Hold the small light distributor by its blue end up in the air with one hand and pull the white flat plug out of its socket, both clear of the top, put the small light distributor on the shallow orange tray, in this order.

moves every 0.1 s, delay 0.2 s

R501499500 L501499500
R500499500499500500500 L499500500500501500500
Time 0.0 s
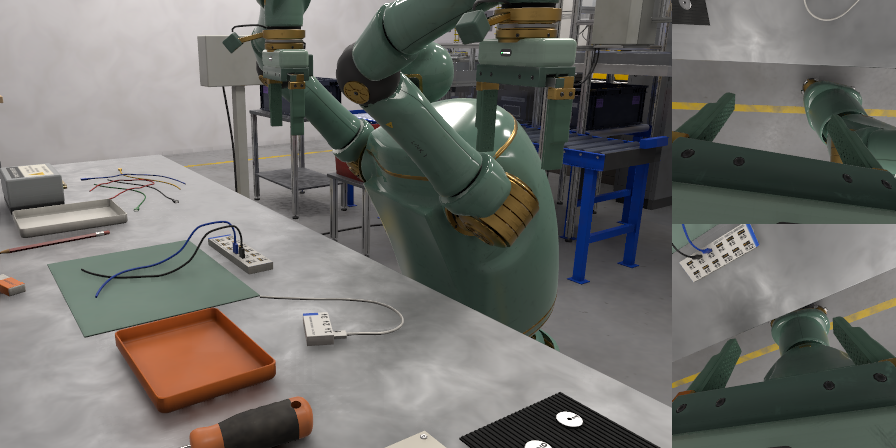C517 R480537510500600500464500593110e472512575 L552533422500600501464499593110e513510474

R500499499498501500492 L496501500500503500494
R498499498495501499500 L491503500500508500500
R496499497491501498492 L485504498500512501495
R495499495488502497500 L480505497500515501500
R494498494486503496491 L478506497500517501495
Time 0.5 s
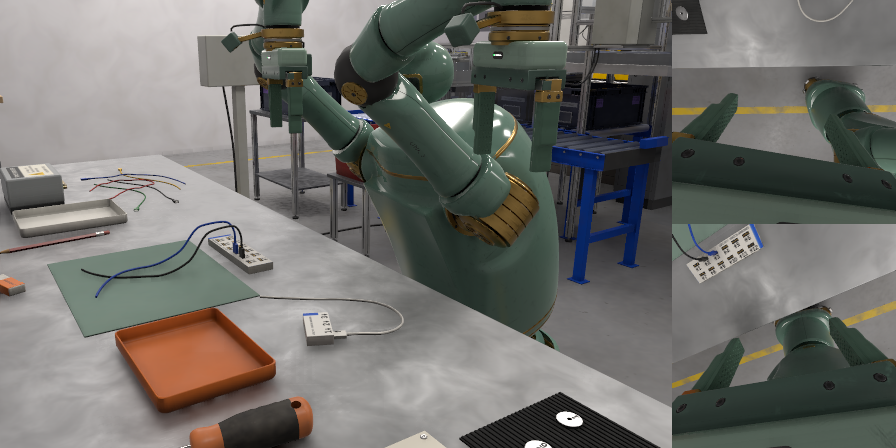C517 R479536509501600493465507594094e469514577 L548535422500600501474499597099e512511475

R493497493485504496500 L477507497500519501500
R492497493485504497492 L477507497500519501494
R493497493485503497500 L476507497500519501500
R493497493485503496491 L476508496500519501495
R493497493485503496500 L477509496500519501500
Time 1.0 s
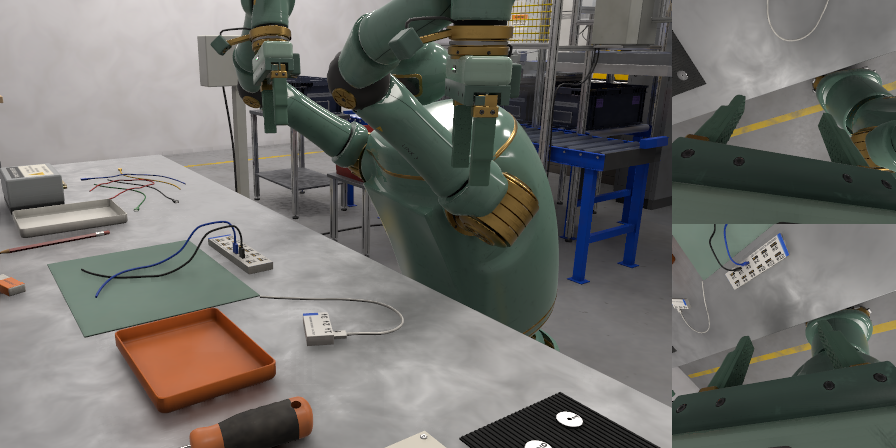C517 R475535505506594467472533590077e460524582 L536539420499600502507498600088e509513479

R493497493484503496492 L477509497500519501495
R493496494484503497500e485529506 L477509497500518501500
R493496494485504497492 L477509497500518501494
R493496493485504496500 L478510497500519501500
R493496493484503496495 L478510497500519501495
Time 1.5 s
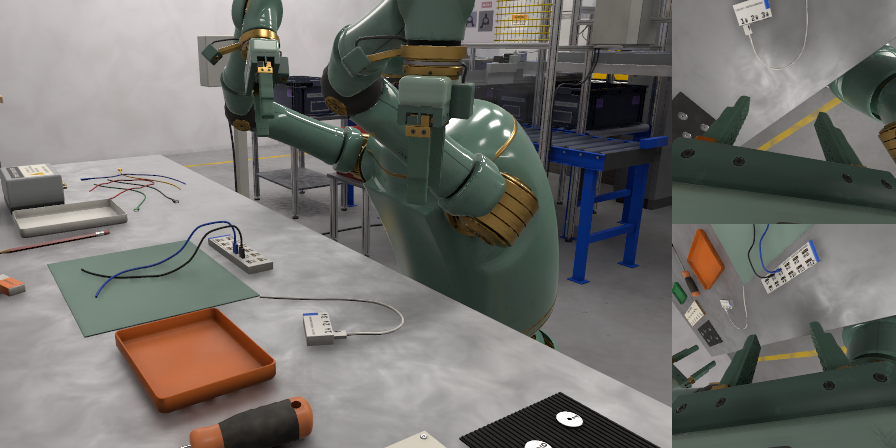C517 R471534501509581442480558579052e452538585 L523544418498600503540498592072e507516482

R492496494484503497500 L478510497500518501500
R492495494485503497500 L478511496500519501495
R492495494485503496500 L479512497500519501500
R493495494485503496500 L479513497500519501495
R493496495486503497500 L479513497500518501500
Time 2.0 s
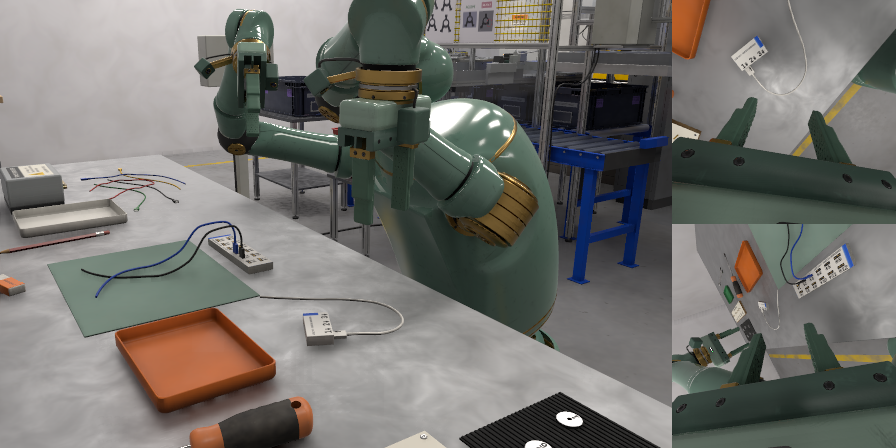C517 R467532498510561422489579560047e448551587 L511550417498600505569498572062e505518482

R494496496488503498500 L480514497500518501500
R496497497490502498500 L482516497500519501500
R497497498493501498500 L483517498500519501500
L485518498500519501500
R501499500499500500500 L487520498500518501500
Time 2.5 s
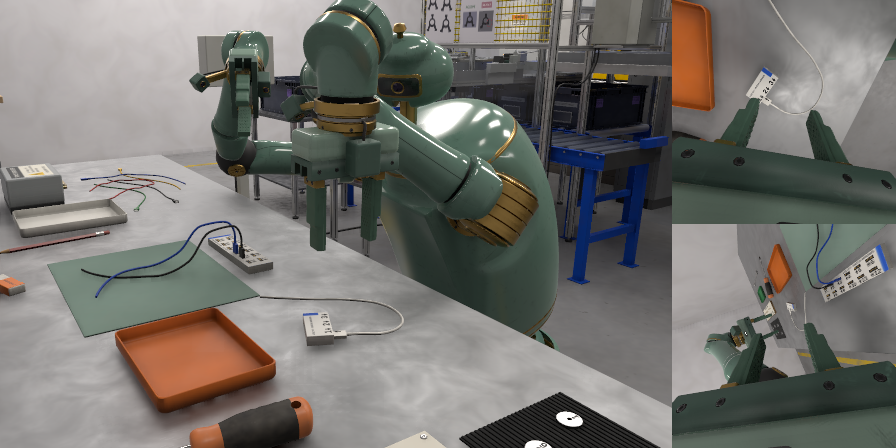C517 R464530496509544411495590544047e446562588 L501558415498600506589499545057e502522482

L490520498500517501500
L492519499500516500500
L495515500500513500500
L498511500500509501500
R501499500 L500506500
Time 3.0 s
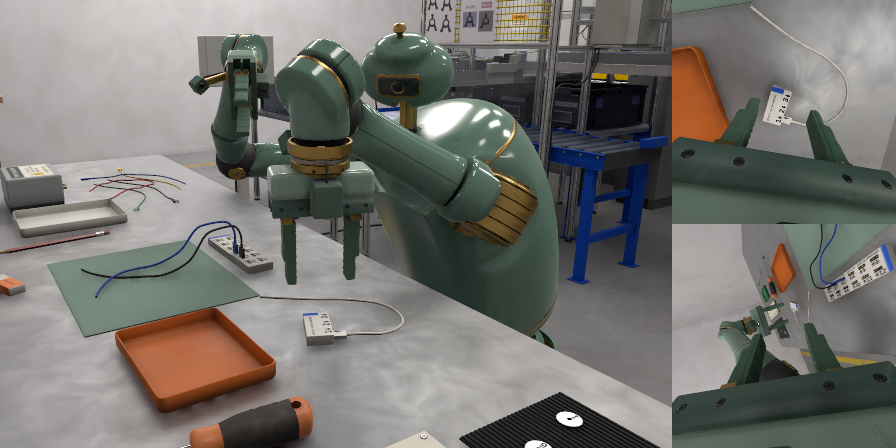C517 R464530496509543410495590543047e446563588 L495569415500600507599499516057e499526482

L501502500500502500500
hold
hold
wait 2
L501498501
R502499501
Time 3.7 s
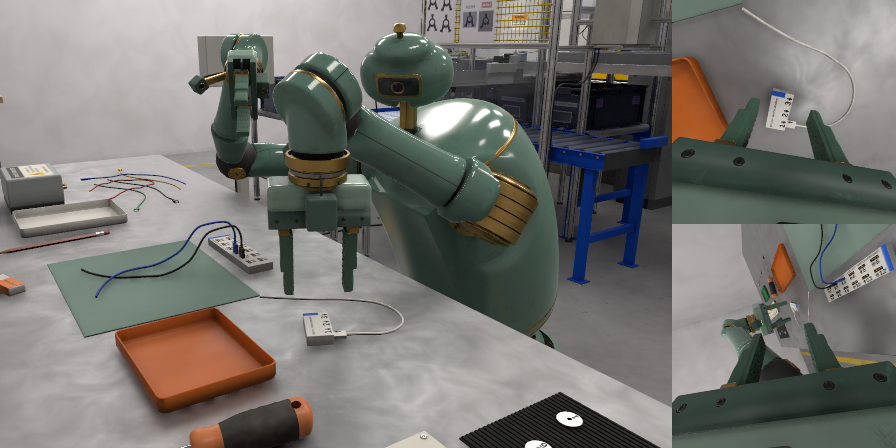C517 R464530495509544410495590543047e446563588 L495570415500600507599500512057e499527482

hold
hold
hold
L500502501
L500505502
L499511502
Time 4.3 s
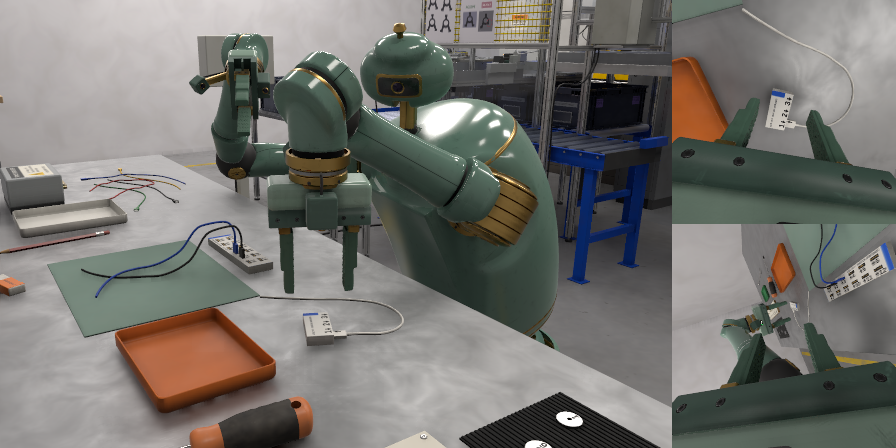C517 R464530496509544410495590543047e446563588 L495570415500600507599500512057e499527482

L499515502500499501500
L499518502
L499517501e496508504
L500513500
L501508500
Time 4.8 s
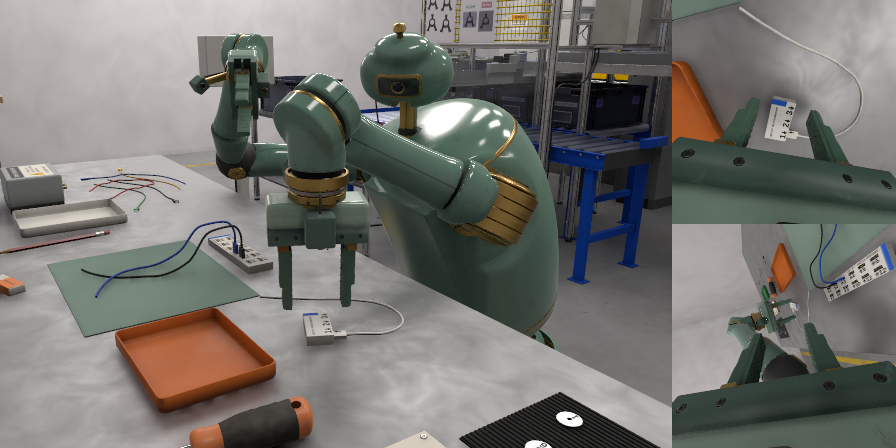C517 R464530496509544410495590543047e446563588 L495578416499600507599500513057e497532484

L501503501
R501499500
hold
L500499500500500500460
L500499500500500500460
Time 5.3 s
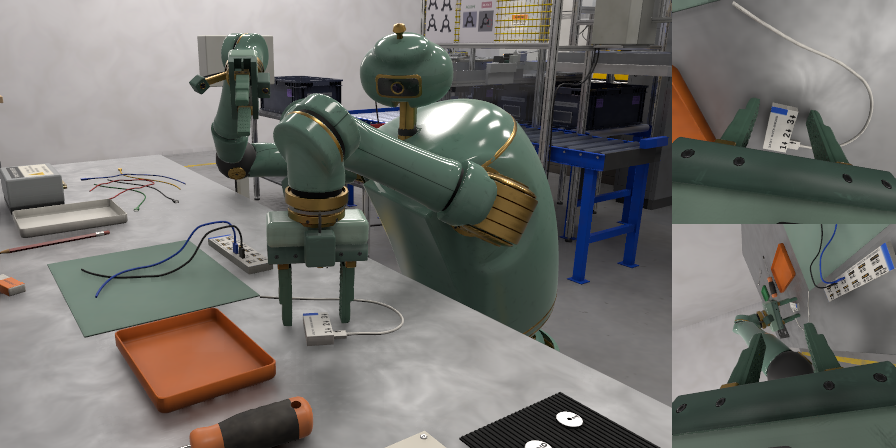C517 R464530496509544410495590543047e446563588 L495581416499600507599500513057e496533484

L501499500500500500460
L501500500500500500471
hold
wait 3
L501495500500499500500
L500491501500497500500
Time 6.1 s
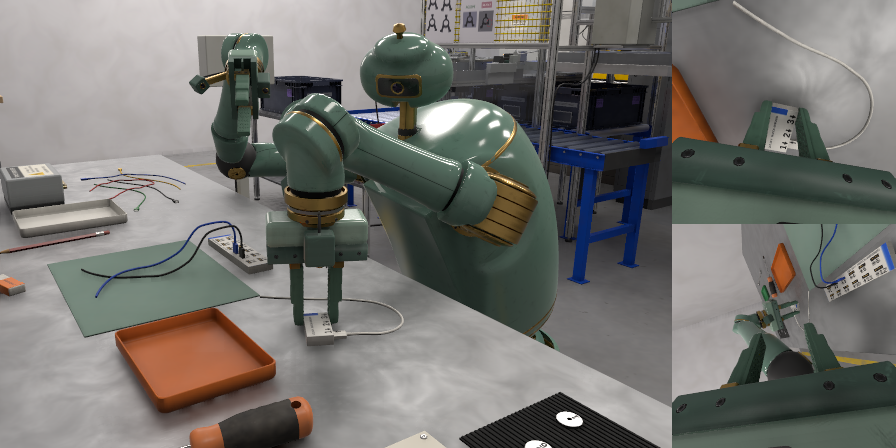C517 R464530495509544410495590543047e446563588 L495581416499600507599500513029e496533484

L500487501500493499500
L500485501501489498500
L500485501502486497500
L500487502502483496500
L500489502501481496500
